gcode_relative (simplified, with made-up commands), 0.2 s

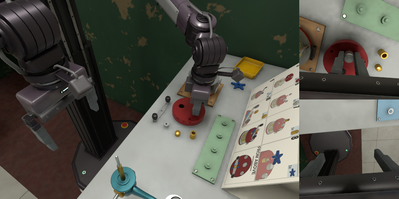R 209 -243 177, 0 0 -100, 0 -100 0, 110. L 393 54 42, 0 0 -100, 26 -96 0, 22. Base. Camera 485 -369 489, -39 60 -70, 86 51 -3

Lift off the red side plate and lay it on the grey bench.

T2 G91 G1 X0.3 Y-0.2 Z-5.1 A0.0 B0.0 C0.0 S0.0
